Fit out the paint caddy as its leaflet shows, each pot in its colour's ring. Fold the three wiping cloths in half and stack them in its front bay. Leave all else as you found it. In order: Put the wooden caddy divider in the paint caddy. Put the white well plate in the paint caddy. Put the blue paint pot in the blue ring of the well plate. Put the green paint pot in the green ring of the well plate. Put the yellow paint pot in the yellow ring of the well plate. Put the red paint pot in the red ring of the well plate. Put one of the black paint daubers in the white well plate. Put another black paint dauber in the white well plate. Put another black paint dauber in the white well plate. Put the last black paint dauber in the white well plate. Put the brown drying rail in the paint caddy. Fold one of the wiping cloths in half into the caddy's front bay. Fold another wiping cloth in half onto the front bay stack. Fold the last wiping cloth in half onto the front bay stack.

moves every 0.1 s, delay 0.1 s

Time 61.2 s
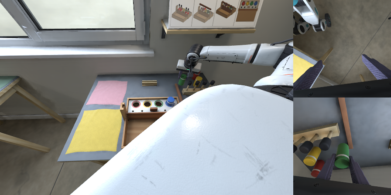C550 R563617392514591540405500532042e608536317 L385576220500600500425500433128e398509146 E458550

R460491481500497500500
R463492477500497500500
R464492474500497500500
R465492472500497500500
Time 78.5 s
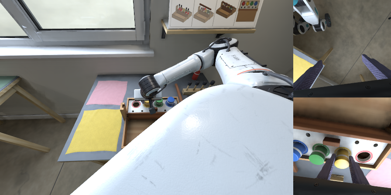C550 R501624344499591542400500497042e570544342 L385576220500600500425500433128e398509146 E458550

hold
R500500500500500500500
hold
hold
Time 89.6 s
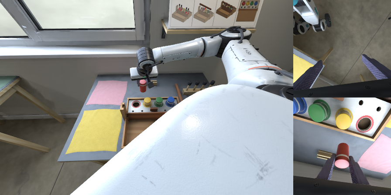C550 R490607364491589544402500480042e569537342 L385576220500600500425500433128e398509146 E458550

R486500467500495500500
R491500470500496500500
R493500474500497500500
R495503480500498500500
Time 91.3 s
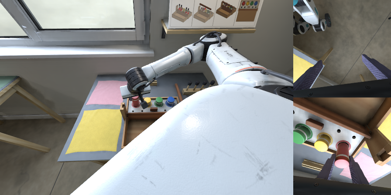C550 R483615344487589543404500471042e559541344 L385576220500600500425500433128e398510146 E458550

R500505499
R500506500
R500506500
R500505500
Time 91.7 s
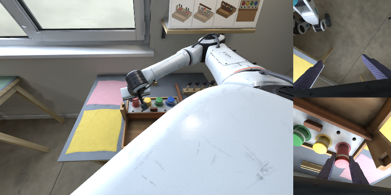C550 R483618344487589543404500471042e559543344 L385576220500600500425500433128e398510146 E458550

R500505500
R500505500
R501505500
R501505500
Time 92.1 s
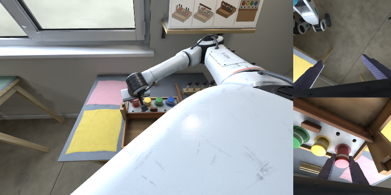C550 R483620344487589543404500471042e559544344 L385576220500600500425500433128e398510146 E458550

R500505500
R500505500
R500505500
R500505500
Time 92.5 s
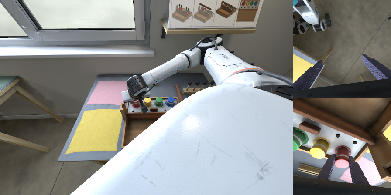C550 R483623344487589543404500471042e558545344 L385576220500600500425500433128e398509146 E458550

R500506500e498500500
R500506500e498500500
R500504500e499500500
R500504499
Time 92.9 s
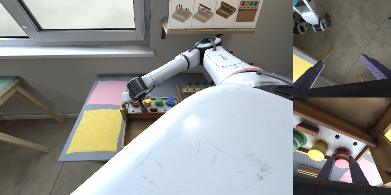C550 R483625344487589544404500471042e558545344 L385576220500600500425500433128e398510146 E458550

R500500500
hold
hold
hold
hold
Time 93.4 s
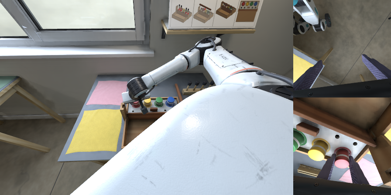C550 R483624344487589543404500471042e558545344 L385576220500600500425500433128e398510146 E458550

hold
R500500499500500500514
R500500499500500500510
hold
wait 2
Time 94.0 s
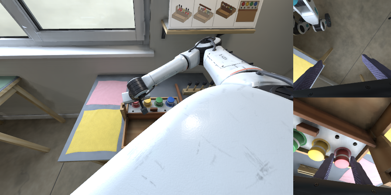C550 R483624344487589543404500471052e558545344 L385576220500600500425500433128e398510146 E458550

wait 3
R500499500
R501492501499501500500
R501484502497503500500
R502477505497506499500
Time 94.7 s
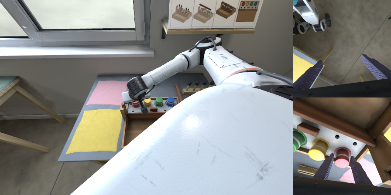C550 R483622344488590542404500472052e559543344 L385576220500600500425500433128e398510146 E458550

R504475509497508499500
R505475510497508499500
R506478509498508499500
R503488505499505500500
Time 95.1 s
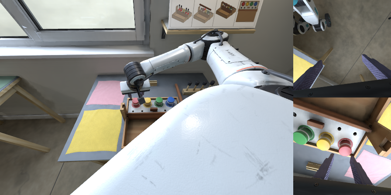C550 R485611348493592539401500484052e560539344 L385576220500600500425500433128e398510146 E458550

R501497502
hold
hold
R512499503500504500494
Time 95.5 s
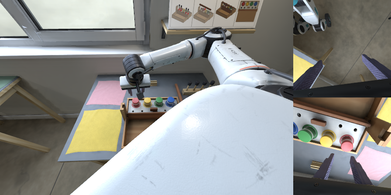C550 R485609349494592539401500487052e561538344 L385576220500600500425500433128e398510146 E458550

R526498506499509500500
R536497508498513500500
R542497509498516500500
R544497509498517500494
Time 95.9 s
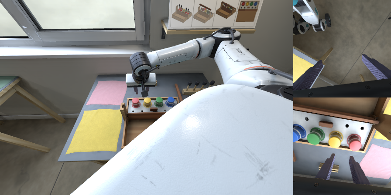C550 R498608351500593537400499502046e573538341 L385576220500600500425500433128e398510146 E458550

R545497508497517500500
R546497508497517500500
R545496508498517500500
R545496508498517500500
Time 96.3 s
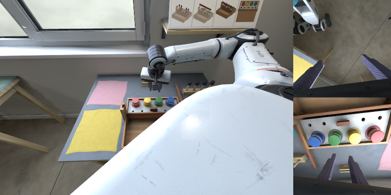C550 R518607355508594532404499528040e589537333 L385576220500600500425500433128e398510146 E458550

R545497508498517500500
R545497509498516500500
R545497511498515500500
R544499513498514500500
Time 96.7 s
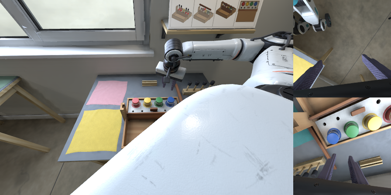C550 R538605359515595526414499551040e602536323 L385576220500600500425500433128e398510146 E458550

R543500516498513500500
R541501519498511501500
R539502520499509501500e514502484
R536502518500508500500e510503487
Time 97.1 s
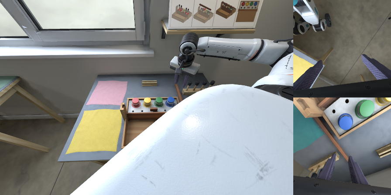C550 R557605366518596520425500566040e610536314 L385576220500600500425500433128e398510146 E458550

R532503516500507500500e507502490
R526506514500505500500e505501493 Le499500500
R521509512500504500500
R514512509
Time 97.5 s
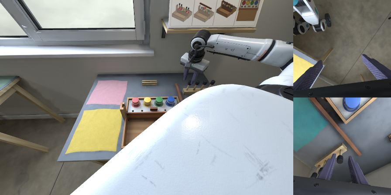C550 R570607373519597518432500573040e612537310 L385576220500600500425500433128e398510146 E458550

R508515505
R504514504
R502513503500500500500
R502511502
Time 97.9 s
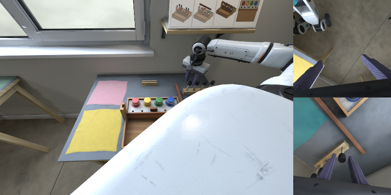C550 R574613375519597517433500574040e612536311 L385576220500600500425500433128e398510146 E458550

R502508501
R501505501
hold
hold
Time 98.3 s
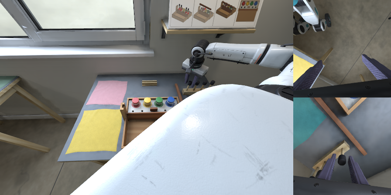C550 R574617376519597517433500574040e612536311 L385576220500600500425500433128e398510146 E458550

hold
R500499500500500500496
hold
R500500500
R500500500500500500496
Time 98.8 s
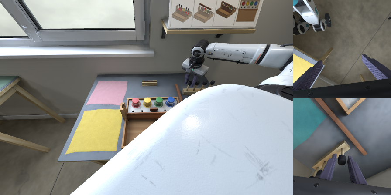C550 R574616376519597517433500574036e612536311 L385576220500600500425500433128e398510146 E458550

hold
R500500500500500500496
hold
R500500500500500500496
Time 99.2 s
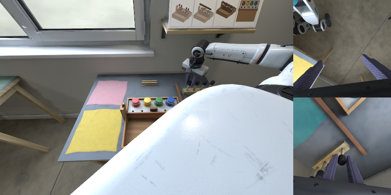C550 R574616376519597517433500574028e612536311 L385576220500600500425500433128e398510146 E458550

hold
R500500499500500500496
hold
R500500500
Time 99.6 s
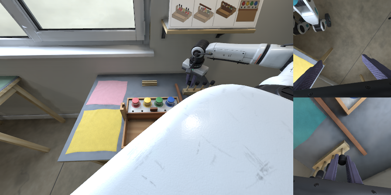C550 R574616376519597517433500574023e612536311 L385576220500600500425500433128e398510146 E458550

hold
R500500500500500500496
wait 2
R500496500
R500491500
R500488500
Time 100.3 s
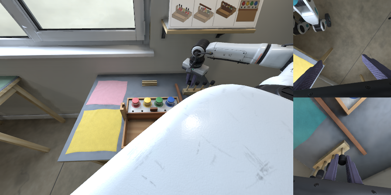C550 R574614376519597517433500574023e612536311 L385576220500600500425500433128e398510146 E458550

R500487500
R500485500
R500483500
R499479500
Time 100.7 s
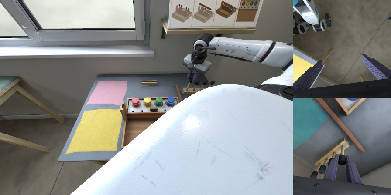C550 R574608376519597518433500574023e613536310 L385576220500600500425500433128e398510146 E458550

R497478497500501500500
R490481490500502499500
R483484483499503499500
R476485477499504500500
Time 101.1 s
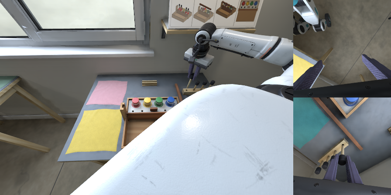C550 R570599372520596517435500576023e612536310 L385576220500600500425500433128e398510146 E458550

R472487472500506500500
R470489470500506500500
R468490470499506500500
R468492470499507500500
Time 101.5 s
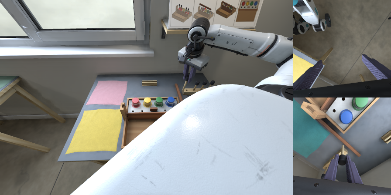C550 R557593359522596516442500581023e609536315 L385576220500600500425500433128e398510146 E458550

R467494470499508501500
R464496472499507501500
R461497476499506500500
R459498481499506500500e465494530 Le500500499
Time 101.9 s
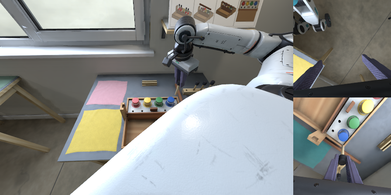C550 R541591347523596513451500587023e598536326 L385576220500600500425500433128e397510146 E458550

R457499485499505500500
R457499487500505501500
R457501487500505501500
R456501488500504501500
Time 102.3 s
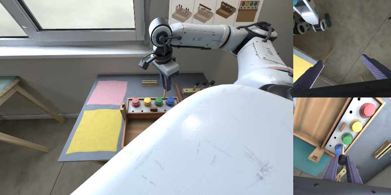C550 R521591340524596511458500591023e580533338 L385576220500600500425500433128e397510146 E458550

R455500488500504501500e455492516
R456500487500504501500e454482511
R456500488500504500500e454481508
R456500489500504501500e453487504
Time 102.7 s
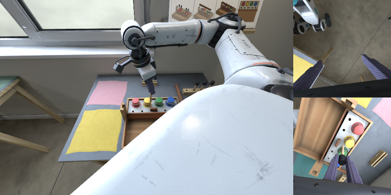C550 R502592335525596509464501593023e558527344 L385577220500600500425500433128e397510146 E458550

R457500488500504501500e457488501
R461500489500504501500e461487498
R466501491500503501500e467493497
R475509493500502501500e477501498
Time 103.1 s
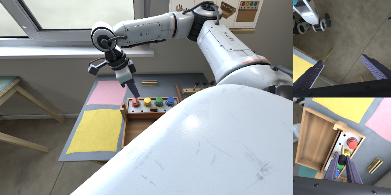C550 R484591330525596507470501595023e540523344 L385576220500600500425500433128e398510146 E458550

R484516495500502501500
R492518498
R498518500
R500516500
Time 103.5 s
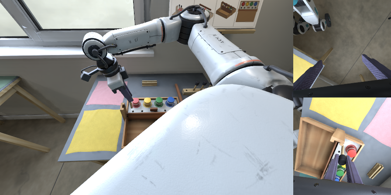C550 R480599329525597507472500596023e535526343 L385576220500600500425500433128e398510146 E458550

R501513500
R500511500
R500509500
R500505500
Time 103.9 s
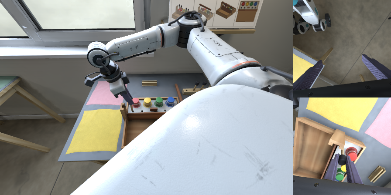C550 R480604329525597507472500596023e535528344 L385576220500600500425500433128e398510146 E458550

hold
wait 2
R501501501
R503502501
R502503500
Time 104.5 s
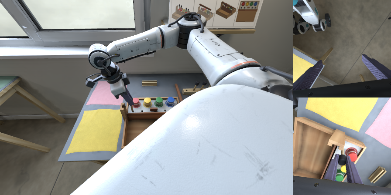C550 R480605329525597507472500596023e535529344 L385576220500600500425500433128e398510146 E458550

R500503500
R500503500
R500504500
R500505500
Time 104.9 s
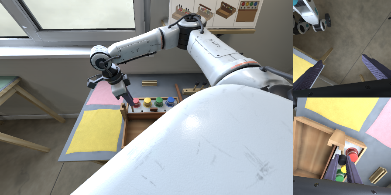C550 R480607329525597507472500596023e535530344 L385576220500600500425500433128e398510146 E458550

R500506500
R500506500
R500505500
R500505500
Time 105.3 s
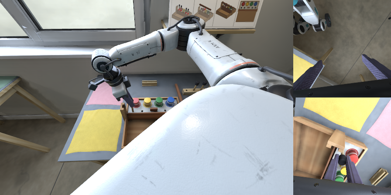C550 R480609329525597507472500596023e535531344 L385576220500600500425500433128e398510146 E458550

R500506500
R500506500
R500506500
R500506500
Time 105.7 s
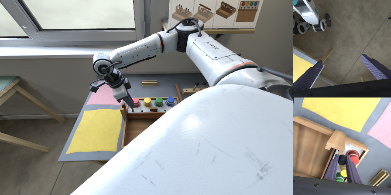C550 R480612329525597507472500596023e535532344 L385576220500600500425500433128e398510146 E458550

R500505500
R500505500
R500506500
R500506500
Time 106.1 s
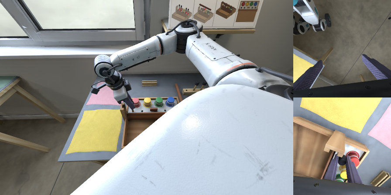C550 R480614329525597507472500596023e535533344 L385576220500600500425500433128e398510146 E458550

R500505500
R500505500
R500505500
R500500500
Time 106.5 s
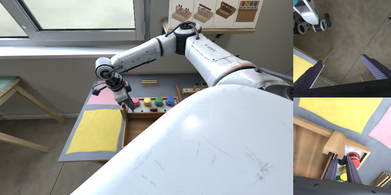C550 R480616330525597507472500596023e534534344 L385576220500600500425500433128e397510146 E458550

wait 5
R500500500500500500515
R500500500500500500511
hold
hold
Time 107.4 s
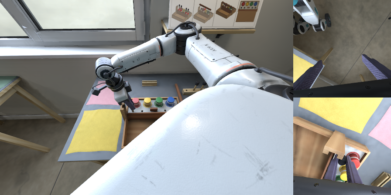C550 R480616329525597507472500596023e534534344 L385576220500600500425500433128e398510146 E458550

hold
hold
hold
hold
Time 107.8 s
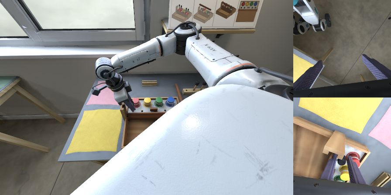C550 R480616329525597507472500596034e534534344 L385576220500600500425500433128e398510146 E458550

hold
hold
R500499500
R500493500
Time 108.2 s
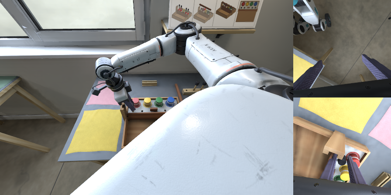C550 R480616329525597507472500596034e534534344 L385576220500600500425500433128e398510146 E458550

R500486501
R500481501
R500479501
R500479501
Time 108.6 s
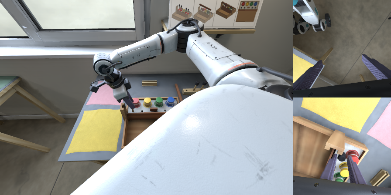C550 R480609330525597507472500596034e535531344 L385576220500600500425500433128e397510146 E458550

R500482500
R500489500
hold
hold
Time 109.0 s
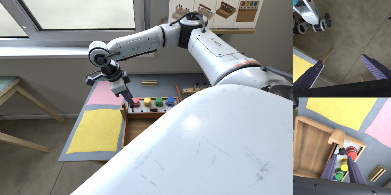C550 R480603330525597507471500596034e536528344 L385576220500600500425500433128e398510146 E458550

hold
R512501505500498500506
R525501511500497500500
R535500515500497500500
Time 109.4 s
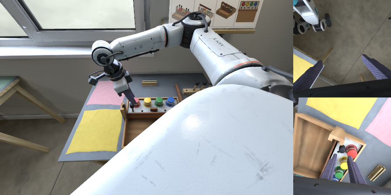C550 R486603332524597508469500595040e542529345 L385576220500600500425500433128e398510146 E458550

R540499516500496500500
R542499517500496499500
R543499518500496499500
R543500518500496500500e546501491
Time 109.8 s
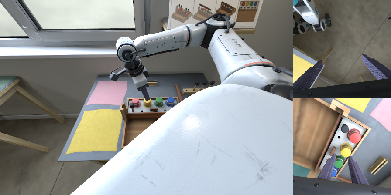C550 R504603340524597509463500593040e562530344 L385576220500600500425500433128e398510146 E458550

R543500518500496500500e544502488
R543499518500495499500e545504485
R543500517500495499500
R542500517501496499500
